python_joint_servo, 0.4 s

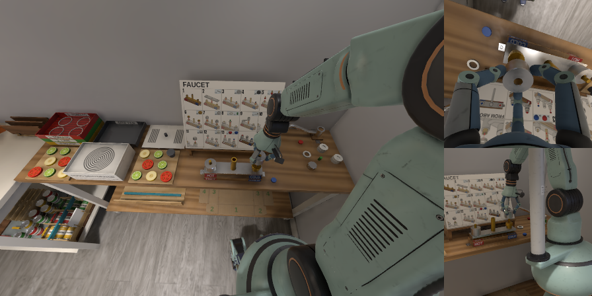R joints 1 7 128 7 39 -73, 350 14 153, 0 7 -100, 39 92 7, 46, tips 0 -31 146, 27 16 146, -27 15 146. Torso joints 289. Base. Camera 43 202 689, 56 -7 -82, -12 -99 0
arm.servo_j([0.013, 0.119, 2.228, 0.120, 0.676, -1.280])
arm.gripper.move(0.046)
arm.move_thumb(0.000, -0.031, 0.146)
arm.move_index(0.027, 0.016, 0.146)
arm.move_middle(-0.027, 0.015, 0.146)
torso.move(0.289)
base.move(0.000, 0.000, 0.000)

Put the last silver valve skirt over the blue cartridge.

arm.servo_j([0.008, 0.159, 2.264, 0.116, 0.608, -1.277])
arm.gripper.move(0.031)
arm.move_thumb(0.000, -0.019, 0.142)
arm.move_index(0.012, 0.006, 0.140)
arm.move_middle(-0.012, 0.006, 0.140)
